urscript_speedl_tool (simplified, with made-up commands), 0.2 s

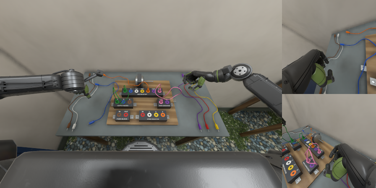R 260 434 341, -54 81 -25, -42 0 91, 12, tips 17 28 107, 17 66 108, 7 43 74, -10 40 66, -21 39 59. L -307 454 303, -6 100 -5, 65 0 -76, 11, tips 17 -28 106, 17 -66 107, 6 -43 74, -10 -40 66, -22 -39 59. Base. Head 0 56. Camera 585, 0 83 56, 100 0 0

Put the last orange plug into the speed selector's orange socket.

right: speedl(in_tool([0.000, 0.000, 0.000, 0.00, 0.00, 0.00]), a=5)
right: rq_move(225)
right: set_thumb([0.000, 0.000, 0.000])
right: set_index([0.000, 0.000, 0.000])
right: set_middle([0.000, 0.000, 0.000])
right: set_ring([0.000, 0.000, 0.000])
right: set_little([0.000, 0.000, 0.000])
left: speedl(in_tool([0.074, -0.067, -0.023, 0.02, 0.11, 0.70]), a=5)
left: rq_move(225)
left: set_thumb([0.000, 0.000, 0.000])
left: set_index([0.000, 0.000, 0.000])
left: set_middle([0.000, 0.000, 0.000])
left: set_ring([0.000, 0.000, 0.000])
left: set_little([0.000, 0.000, 0.000])
set_base([0.000, 0.000, 0.00])
set_head([0.00, 0.00])
